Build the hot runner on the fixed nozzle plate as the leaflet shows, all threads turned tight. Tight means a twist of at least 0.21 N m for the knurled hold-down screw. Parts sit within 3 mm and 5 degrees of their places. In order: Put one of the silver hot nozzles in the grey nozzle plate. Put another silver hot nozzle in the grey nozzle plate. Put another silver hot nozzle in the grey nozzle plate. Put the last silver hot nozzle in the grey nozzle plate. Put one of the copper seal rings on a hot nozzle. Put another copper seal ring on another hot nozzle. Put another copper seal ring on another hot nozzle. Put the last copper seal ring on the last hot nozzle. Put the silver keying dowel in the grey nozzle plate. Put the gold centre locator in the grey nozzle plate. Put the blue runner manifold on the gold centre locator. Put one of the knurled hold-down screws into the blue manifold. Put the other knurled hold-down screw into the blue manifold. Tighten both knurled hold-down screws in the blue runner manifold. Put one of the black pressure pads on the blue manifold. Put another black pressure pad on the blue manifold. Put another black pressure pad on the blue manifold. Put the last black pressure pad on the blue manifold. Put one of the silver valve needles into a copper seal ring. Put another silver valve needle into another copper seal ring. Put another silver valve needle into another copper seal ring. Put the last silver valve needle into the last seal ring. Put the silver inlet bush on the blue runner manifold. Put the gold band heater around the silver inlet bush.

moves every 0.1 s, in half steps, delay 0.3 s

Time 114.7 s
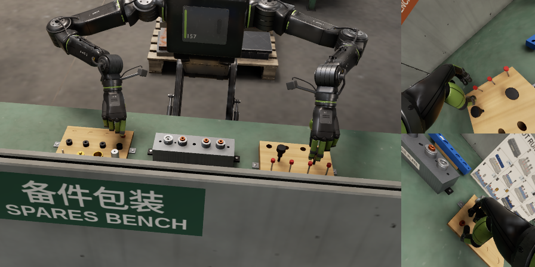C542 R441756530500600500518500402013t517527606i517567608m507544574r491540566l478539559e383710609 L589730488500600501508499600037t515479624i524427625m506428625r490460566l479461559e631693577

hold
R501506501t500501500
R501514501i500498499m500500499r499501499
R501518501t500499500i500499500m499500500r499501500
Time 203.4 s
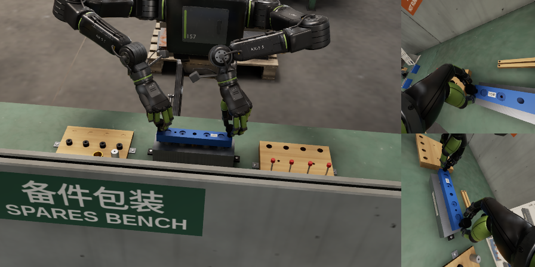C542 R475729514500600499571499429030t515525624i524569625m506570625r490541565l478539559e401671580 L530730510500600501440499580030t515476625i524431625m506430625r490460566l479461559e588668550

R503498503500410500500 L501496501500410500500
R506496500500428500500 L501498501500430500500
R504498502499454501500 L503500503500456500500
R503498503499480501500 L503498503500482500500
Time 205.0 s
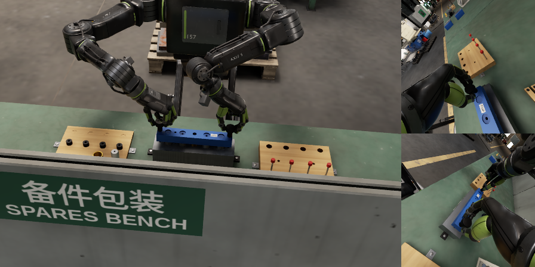C542 R475730514500600499600500504021t514529624i523564625m506565625r490540565l479539559e408690569 L530730510500600501400500509022t515472624i524435625m506435625r490460566l479461560e567663548

R501496501499586499500t506530487i497483494 L504496502500584500500t502476491i498513496m500510496r500500497l501500498
R501496501500582500500t505527489i497486495m499486494r500500497l500500498 L504496499499580501500t502473490i498514496r500500497l500500498
R503496503500580500500t505524491i497487495m499487495r500501497l500500498 L504496499499580501500t502475491i498513496r500500497l500500498e571502520
R503496503500580500500t504521493i497488496m499489496l500500498e519460491 L504496499500580500500t502476492i498512496m500509497l500500498
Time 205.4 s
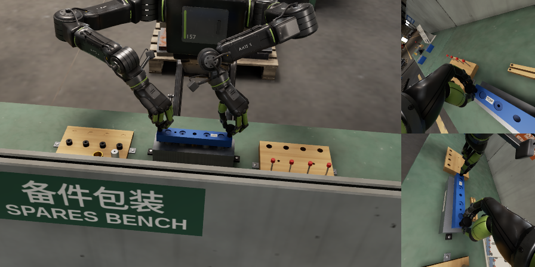C542 R475730514499600499587500450019t513531623i525563625m506564624r490540562l479539556e400684577 L529730510501600501421500561019t515470624i524435625m506436624r490460563l479460556e578659551

R501498501500584500500t504519494i497489497m500490496r500501497l500501498 L504496499501584501500t501478492i498511496m500508497r500499497l500499498
R501498501500592500500t504518494r500501498l500501498 L504496499500588503500t501479493i498510497m500507498l500499498
R501498501500594500500t504517495i498489497m500491497e558472460 L504496499500590503500t501480493e575528530
R503498500500588500500r500501499l500501499 L504498499499586501500t501481494i499510497m500506498r499499499l500499499
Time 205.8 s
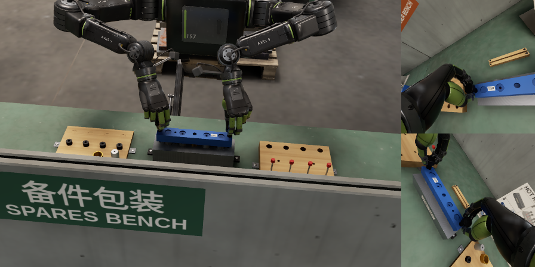C542 R475730514500600499536499407019t514530623i524564625m506564625r490541558l479540553e400676578 L530730510501600502479499598019t515470624i524436625m506436624r491460559l479460553e593659555

R501496501500584500500r500501499l500501499 L504498499499582501500t501482494i499510497r499499499l500499499
R503498503500580500500t503518494i498490497m500492497e569486460 L501496499500578503500
R503498503500578500500 L501496499501574501500i498509497r500499499
R503496503500576500500 L501498499501574501500r500498499e510550491
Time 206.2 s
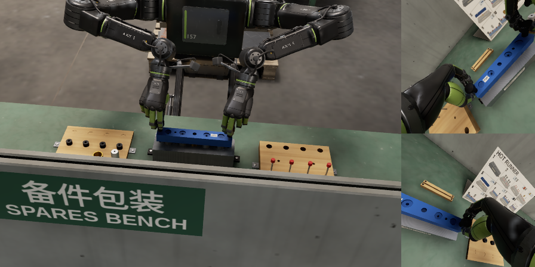C542 R475730514500600499469499405020t515529624i524564625m506564625r490542557l478541551e411670571 L530730510501600501544499590020t516470624i524435625m506436625r490459557l479459552e608665561

R503498503501576499500e568492472 L499498499501576501500e505576482
R503498503501578499500e576470481 L499498499501578501500t500481494i498511497m500507497e490590474
R501496501501586499500e579474484 L500498500501586501500e470584466
R501496501501596499500e578492482 L500500500501596501500
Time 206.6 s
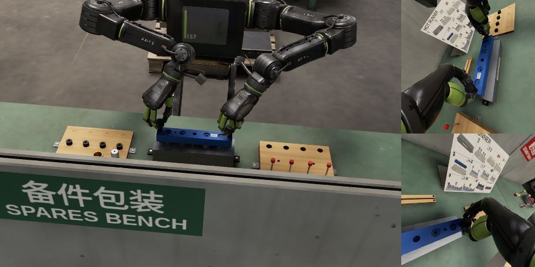C542 R475730514500600498422499438020t515529624i524564625m506564625r490542556l478542551e425669563 L530730510501600501586498551020t516470624i524435625m506436625r490457556l478458551e614673562

R501496501500590500500e567500486 L497500500503588500500
R503496503500570500500 L497498503503570500500
R503496503500542497500e527504495 L497498503501542501500
R503496503500516497500 L497498503503518500500
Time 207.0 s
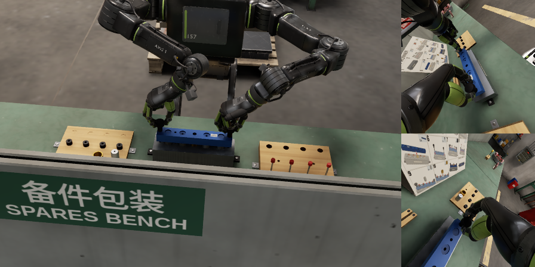C542 R475730514499600499400499500020t515530624i524564625m506564625r490542556l478542551e441664559 L530730510501600500599499487020t516469624i524435626m507435625r490457556l478458551e608689555

R503496503 Lt498484495i498510497m499506498
Rt502516495r499501500 Lt499482494i498511496m499507497
Rm500492497 L497498503500498500500t498488497i499508498m500504499
R503496503500496500500t501508498i499495498m500496498 L499498501500494500500t500494498i500504499m500502499
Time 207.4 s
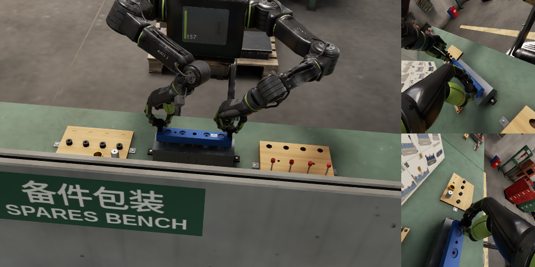C542 R475730514499600499403500526020t515530624i524564626m506564625r490542556l478542551e447665558 L530730510500600501592500461020t516470624i524435626m507435625r490457556l478458551e601691551

R503496503500488500500t500499500i500501500m500501500r501499500 L499498501500488500500t501500500i500499500m501500500
R501496501500472497500t500498500i500502500m500502500 L500498503500474500500t501502500i500497500m500498500
R500496503500452497500t500495500i500504500m500504500 L500498503500454500500t500504500i499495500m500496500
R500498503500432500500e466476516 L501498501500432500500m500496500
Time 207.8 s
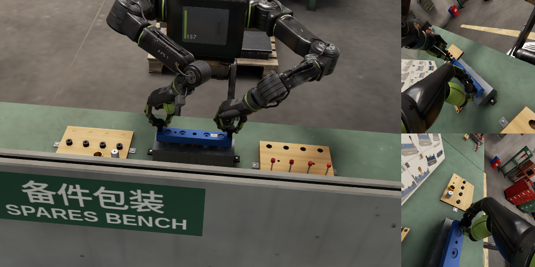C542 R475730514499600499403499524021t516529624i524565626m506565625r490543556l478542551e448665558 L530730510500600501593500463021t515471624i525435625m506435625r490457556l478458551e601691551

R499500501500414500500t500497500 L501498501500414500500e552474534
R497498503500408500500i500501500m500501500 L500496503500408500500t500502500m500499500r500501502l500501501
R496498504501414499500r500499502l500499501 L498496504500414500500r500502506l501502505e528458526
R497498503500420500500l500499502 L497496503499420501500
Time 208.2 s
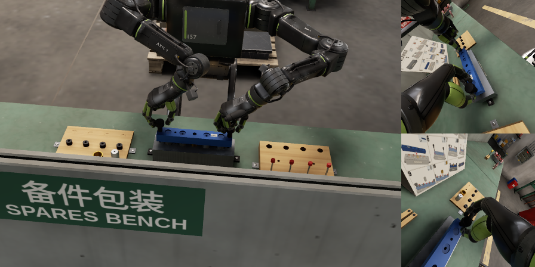C542 R476730514499600499401499483029t516525624i524569626m506569625r491542556l478542551e443661560 L530730510501600501600499504029t516475624i524430626m506431625r490457556l478458551e608690555

R499498501500422500500r499499506l500499503e439496527 L497496503500420500500r500501503l500501503
R499498501500422500500l501498504 L498498504500420500500r500500502l500500502
R497500503500418500500t499499501l501499505e428510534 L500498503500418500500r500500502e475466490
R497500503501412499500r500500502 L499498501500412500500l500500502
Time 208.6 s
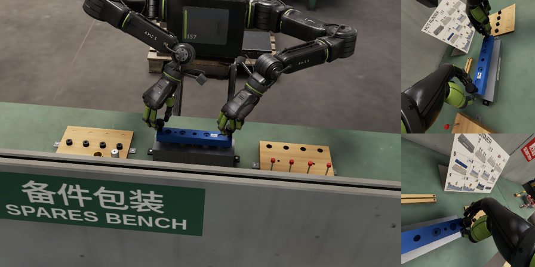C542 R476730514500600499427499432030t516525624i524570626m506569625r491541557l478541552e429658566 L530730510501600501582499557031t515476624i524430626m506431625r490459561l479460555e615681561

R496498501501410499500r500500502l500500503e425526539 L497496500500408500500r500500502l500500502
R496498501499412499500r500500502e440524537 L497498503500412500500r500500502
R497498503499416499500r500500502l500500502e454516533 L497498503500414497500
R499498501500422500500r500500502 L500498503500418497500l501500501
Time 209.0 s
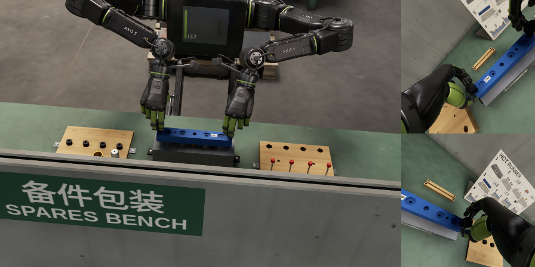C542 R476729514499600500490500401031t515524625i524570626m506569625r490540563l479540557e414660573 L530730510500600501524499597031t515476624i524430626m506431625r490459563l478460557e611674559

R500498500501426499500l501500501 L500498503501424499500r500501501e428488473
R501500501501428499500 L500500503501426499500
R501498501500426500500e482572489 L500498503501426499500r500501501l500501501
R500498500500422500500e491596478 L498498504500424500500e427480487
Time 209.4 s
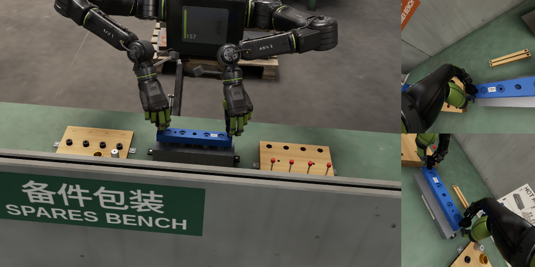C542 R475729514499600499550500413031t515524625i524570626m506569625r490540565l478540559e404664580 L530730510500600501463499593031t515476624i524430626m506431625r490459565l479460559e596670553

R499500501500418500500e508592469 L498500504500418500500e419456499
R500498503500412500500 L501496501499412499500e416462502
R501498501500408500500 L501496501500408500500
R504496502499420499500 L501496501500422500500e447508494
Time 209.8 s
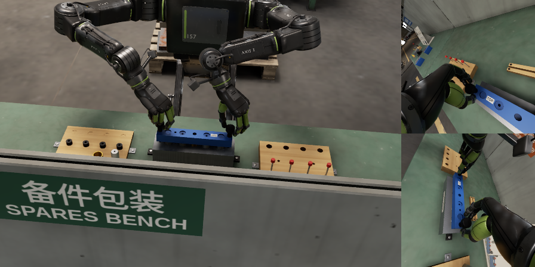C542 R475729514499600500589500454031t515524625i524570626m506569625r490540566l479539560e400679578 L530730510500600501418499558031t515476624i524430626m506431625r490460566l479461560e582668549

R504498502500440500500 L503500503501444499500e457498500
R503498503499468501500 L503498503500470500500
R503498503499490501500
hold
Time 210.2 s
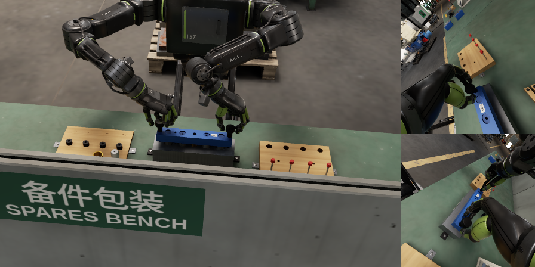C542 R475730514501600500599499514031t515524625i524570626m506569625r490540566l479539560e408688569 L529730510501600501400501500031t515476624i524430626m506431625r490460566l479461560e567664548

L501498501500500500500
L501498501
Rt500506500i500494500m500495500 Lt500495500i500506500m500504501
R501498501500502500500 L501498501500502500500
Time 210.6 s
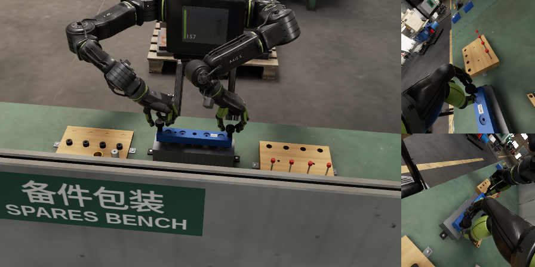C542 R475730514500600499597500523031t515524625i524570626m506569625r490540566l479539560e411689567 L530730510500600501400501491031t515476624i524430626m506431625r490460566l479461560e565663548

R501496501500504500500t500506500i500494500m500495500 L501498501500504500500i500506500m500504500
R501496501500508500500t500504499i499498499m500499499 L501498501500508500500t499500500i500501500m500501500
R501498501500514500500t501513496i499494498m500496498r500500498l500500498 L501498501499514501500t500490497i499505498m500505498r500500499l500500499
R501498501499530501500t502521493i498491497m500492496r500500497 L501498501499530501500t501481494i499509497m500508496r500500497l501500497
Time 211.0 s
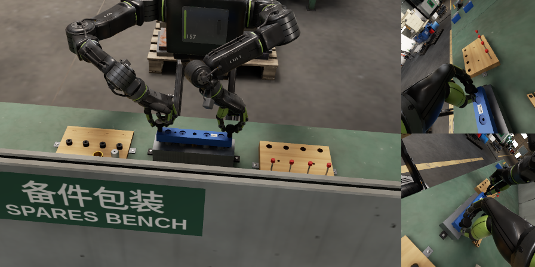C542 R475730514500600499598500522023t515527625i524565626m506566625r490540566l479539560e411689567 L529730510501600501400501492024t515473624i524434626m506434626r490460566l479461560e564664548

R503498503499550501500t503522492i498489496m500490496l500500497 L501498501500550500500t502478493i498511497m500510496
R503496503500574500500t503523492i498488496m500490496r500500497 L504496502500574500500r500500497e538476512
R503496503500590500500t503524491i498487496m499489496r500500497l501501498e458464543 L504496502500590500500i498512496m499510496r500500497l501499497
R503496503499590499500t503525491m499488496l501501498 L504496502500588500500t502478493m499511496
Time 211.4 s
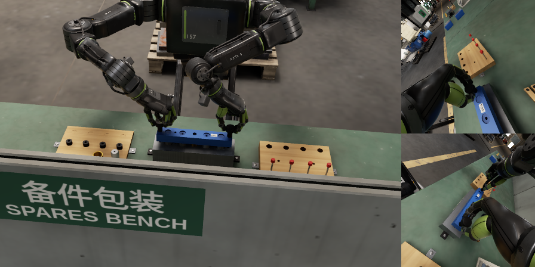C542 R475730514499600499600501504020t515530624i524565625m506565625r490540564l479540558e408688569 L529730510500600501400500509020t515471624i524435625m506435625r490460564l479461558e566663549

R503496503499582499500r500500497l501501498e484456525 L503496500501582501500t502477492i499513496r500500497
R501496501500578500500t504523492m500489496l500500498 L503496500501578501500t502474490m500511495r500500497l500500498
R501498501500578500500t503522492i498488496m500490496r500501497l500500498 L503496500499576501500t502475491m500510496l500500498e567498518
R501498501500578500500t503520493i498489496m500491496l500500498e522452494 L503496500499576501500t502478492i498511496m500509496r500499497l500500498
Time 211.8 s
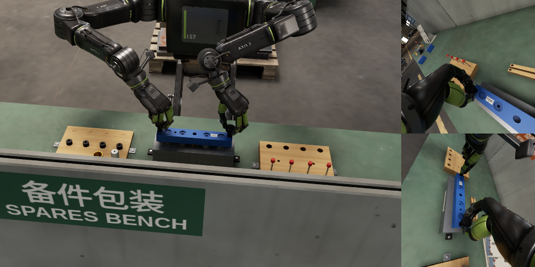C542 R475730514500600499583500444019t514530624i524564625m506564625r490540561l479540555e400682577 L530731510501600501426500567020t516471624i524436625m506436625r490460561l479460555e577658552

R501498501500582500500t503519494i498490497r500501498l500501498 L504496499500580500500l500499498
R501498501500590500500m500492497r500501498 L504496499500586500500t502479493i498510497m500508497e579522526
R501498501500592500500l500501499 L504496499500590503500t501480494r499499499
R501496501500588500500r499501499l500501499 L504496499500588503500
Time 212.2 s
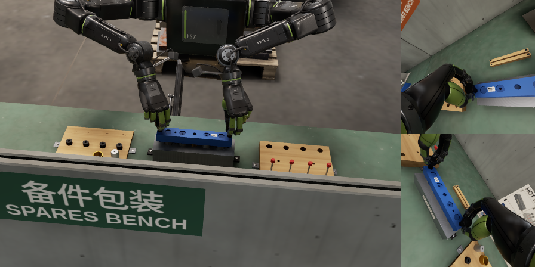C542 R475730514499600499538500408019t515530624i524564625m506564625r490541558l479541553e401673579 L530731510501600501476499597019t516471624i524436625m506436625r491460558l479460553e592658556

R501496501500586500500t502518494r499502499e568478459 L503498500499584501500t500481494i498510497m500507497r499499499l500499499e550528520
R501496501500580500500 L501498499499578501500r500498499
R501496501500574500500 L501498499501572501500t500482494i498510497
R501496501500574500500e564496470 L501498499501570501500
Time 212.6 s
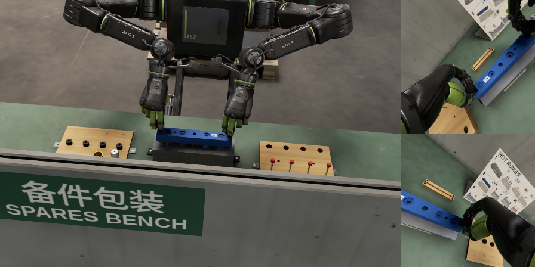C542 R475730514500600500472500404020t515530624i524565625m506564625r490542556l478542551e411667572 L530731510501600501541499591020t516471624i524436625m506436625r490459557l479459551e608664561

R501496501500576500500 L501498499501574501500e511574485
R501496501499578501500e564498476 L500498500501576501500e499594474
R501496501500582500500e569494479 L500498500501582501500e477592467
R501496501500592500500 L500500500503592500500
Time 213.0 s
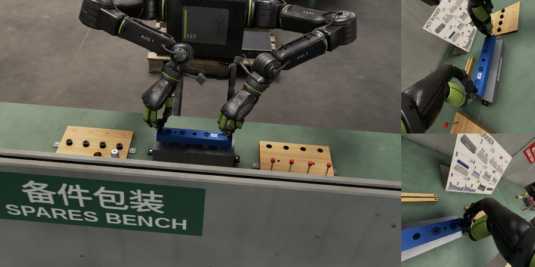C542 R475730514500600500429500430020t515530624i524565625m506564625r490543556l478542551e426665564 L530731510501600501580499560020t516471624i524436625m506436625r490457556l478458551e613670563

R500496503500592500500e566504484 L499500501503592500500
R500496503499574499500e553496491 L499498501501576501500t499481494i498512496m500509497
R501496501499550499500 L497498503501552501500t499480493
R500496503500524500500 L497498503503526500500i498513496
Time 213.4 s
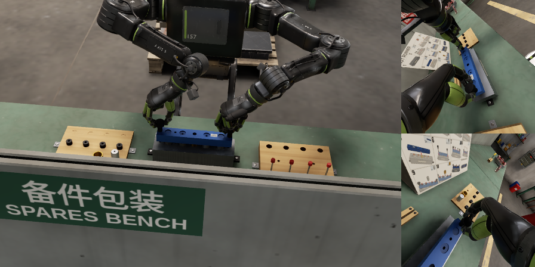C542 R475730514500600499401499486020t515530624i524565625m506565625r490543556l478542551e440665559 L530730510501600500600499502020t517470624i524435625m506436625r490457556l478458551e609688556

Li498512496
hold
hold
R500496503499492499500t501511497i499493498m500494498 L500498503501492499500t500488497i499507498m500505498
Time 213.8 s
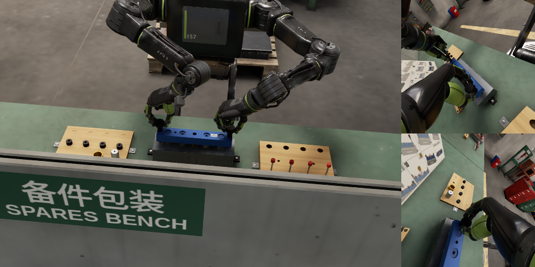C542 R475730514499600499404499526020t515530624i524565625m506564625r490543556l478542551e447665558 L530730510500600501592500461020t516470624i524435625m506436625r490457556l478458551e601690551

R500496503499482499500t500502500i500499500m500499500 L500498503501484499500t500498500i500501500m500501500
R500496503500464500500t500498500i500502500m500502500 L500498503501464499500t500502500i500498500m500498500
R501496501500446500500t499496500i500504500m500504500 L500498503501444499500t501504500i500496500m500497500
R499498501500424500500i500504500m500504500 L501500501500424500500t501504500i500496500m500496500
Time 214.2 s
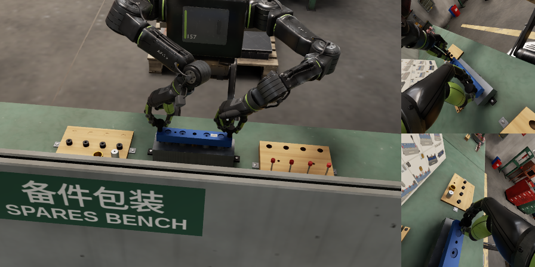C542 R475730514500600499403500522020t516530624i524565625m506564625r490543556l478542551e447665558 L530730510500600500593500464020t516470624i524435625m507435625r490457556l478458551e601690551

R499498501500410500500t499497500m500503500e449474524 L501498501500410500500e550468536
R497498503500410500500t500498500i500501500 L498496504501410501500
R496498504500416500500r500499502l500500502 L497496505500416503500e523460523
R497500503500420500500r501496504l501498505 L497498503500420500500
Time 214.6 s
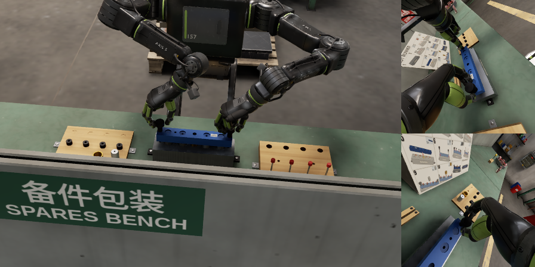C542 R476730514500600499401500485028t515526624i524569626m506568625r490543556l478542551e441662560 L530731510501600501600499502027t516474624i525431625m507432625r490457556l478458551e609689556

R497500503500422500500t500499500r500499505l500498503 L499496501500420500500t499500500i499500500r500501502l500501501
R497498503500422500500r500499503l501498505e433504533 L497498503500420500500t499501500r500502506l500502505e480460496
R497498503500418500500r500500506 L497498503500416500500r500502505l500502504
R497498503501412499500l501499504 L499496501500410500500r500503505l501501506
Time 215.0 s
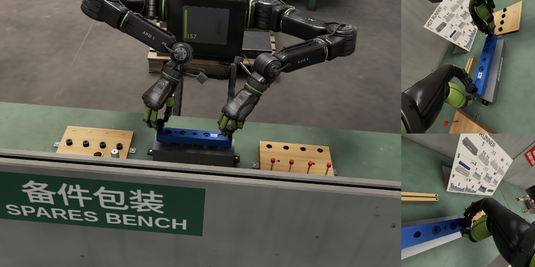C542 R476730514499600499437499422030t515525624i524570626m506570625r490541558l478541554e428659566 L530730510501600501574499568030t516475624i525430626m507431626r490457556l478458551e615680561

R497498503501410499500e431526540 L499498501500408500500r500502503e440472468
R497498500500412500500r500500502e447516536 L499498501500412497500r500501503l501500504
R499498501500418500500l500500501 L499498501500416497500l500500502
R499498501500424497500e469524519 L500498503501420499500
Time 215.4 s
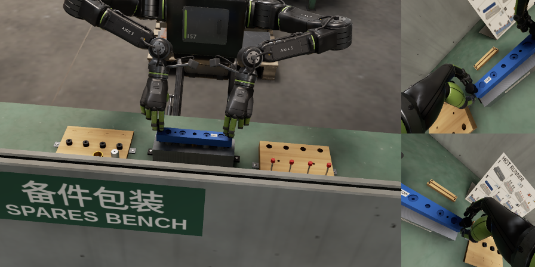C542 R475730514499600500496500400031t515524624i524570626m506570625r490540565l479539558e412662574 L530731510500600501518499598031t515476624i524430626m507431626r490460562l478461556e609673559

R500498500500428497500 L498498504501426499500r500499501l500500501
R500498500500428500500e480554496 L498498504501426499500r500499501e432496477
R500498500500424500500e485582484 L500500503501424499500r500499501e429490483
R500500500500422500500e499594474 L500500503501422499500r500500501e424472492
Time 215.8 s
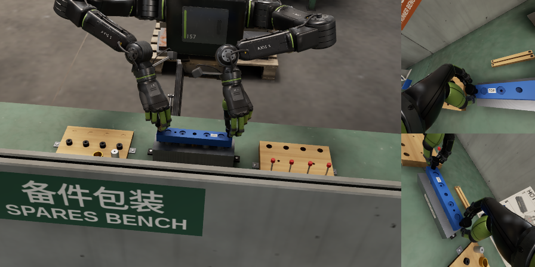C542 R475730514499600499549500413031t515524624i524570626m506570625r490540566l479539559e403666580 L530730510500600501464499593031t515476624i524430626m507431626r490461564l479461559e595668552

R501500501500416500500e518580466 L500498503500416500500r500500501e419464499
R500498503500408500500 L500496503499408499500e419476499
R503496503500410500500 L501496501499412499500
R504498502500426500500 L501498501500430500500
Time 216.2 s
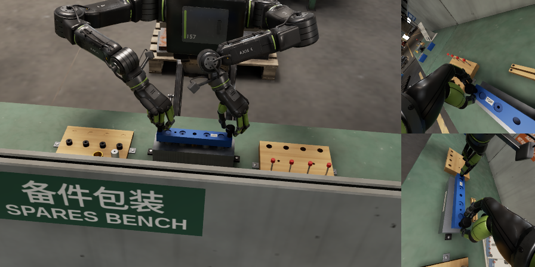C542 R475730514499600499588500452031t515524624i524570626m506570625r490540566l479539560e400681577 L530731510500600502419499559031t515476624i524430626m507430626r490460565l479461560e580665549

R506498500500452500500 L503500503500454500500
R504496502499478501500 L503498503500480500500
R501498504
hold
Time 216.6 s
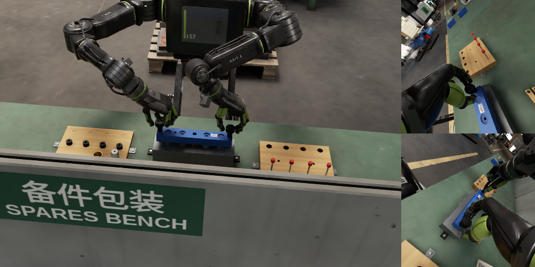C542 R475730514501600500598500517031t515524624i524570626m506570625r490540566l479539560e409689568 L529730510500600501400500496031t515476624i524430626m507431626r490460566l479461560e566664548

hold
hold
R500498500500502500500t500504500i500494500m500495500 Lt500495500i500505500m500505500
R499498501500504500500t500505500 L501498501499502501500i500506500m500506500
